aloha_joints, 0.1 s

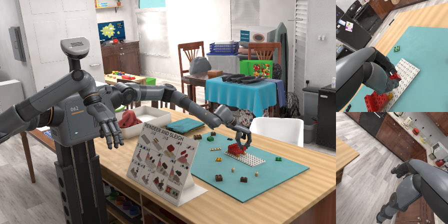R joints 75 67 -39 114 -107 97 -122, 495 -102 409, 0 0 -100, 100 0 0, 96, tips 17 -13 122, 29 106 123, 6 107 125, -18 107 121. L joints -14 79 -5 91 41 -59 78, 451 686 109, -1 0 -100, -44 -90 0, 10, tips 17 -33 123, 25 -60 124, 6 -59 124, -14 -43 56. Torso joints 755. Base. Camera 1560 -650 862, -76 58 -30, 63 78 -8
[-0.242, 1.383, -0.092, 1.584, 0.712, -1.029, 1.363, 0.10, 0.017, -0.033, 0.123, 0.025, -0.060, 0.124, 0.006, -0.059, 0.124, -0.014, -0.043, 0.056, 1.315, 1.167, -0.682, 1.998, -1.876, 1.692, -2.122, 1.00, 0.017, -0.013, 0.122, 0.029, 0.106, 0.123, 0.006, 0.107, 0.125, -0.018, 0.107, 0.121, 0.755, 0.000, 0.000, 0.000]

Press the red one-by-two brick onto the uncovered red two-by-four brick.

[-0.360, 1.411, -0.015, 1.586, 0.778, -0.877, 1.204, 0.00, 0.021, -0.059, 0.113, 0.024, -0.047, 0.119, 0.006, -0.045, 0.117, -0.013, -0.043, 0.056, 1.315, 1.166, -0.682, 1.998, -1.877, 1.692, -2.121, 1.00, 0.017, -0.013, 0.122, 0.029, 0.106, 0.124, 0.006, 0.107, 0.125, -0.018, 0.107, 0.121, 0.755, 0.000, 0.000, 0.000]
